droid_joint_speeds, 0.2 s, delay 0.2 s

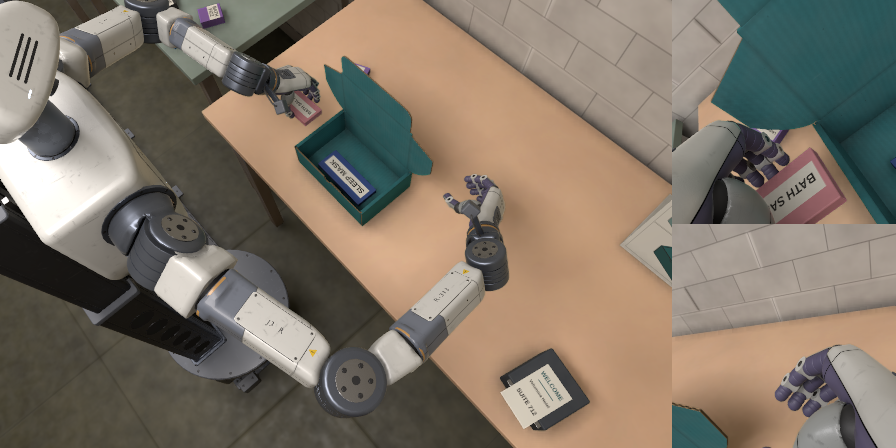R joints 42 74 -53 80 -40 40 173, 585 -398 986, 7 80 -59, 100 -9 0, 42, tips 15 19 124, 21 75 125, 4 75 125, -13 76 121, -28 78 109. L joints 62 28 -80 117 29 -91 79, 498 34 927, 1 0 -100, -100 4 -1, 54, tips 16 -17 124, 21 -90 127, 4 -81 126, -12 -82 122, -28 -85 109. Torso joints 730. Camera 140 -618 1933, 20 33 -92, 75 -66 -7

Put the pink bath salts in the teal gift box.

[0.00, 0.00, 0.00, 0.01, -0.01, -0.01, 0.01, 0.56, 0.000, 0.000, 0.000, 0.000, 0.000, 0.000, 0.000, 0.000, 0.000, 0.000, 0.000, 0.000, 0.000, 0.000, 0.000, -0.07, -0.60, -0.15, -0.56, -0.18, 0.03, 0.14, 0.59, 0.000, 0.000, 0.000, 0.000, 0.000, 0.000, 0.000, 0.000, 0.000, 0.000, 0.000, 0.000, 0.000, 0.000, 0.000, 0.001]
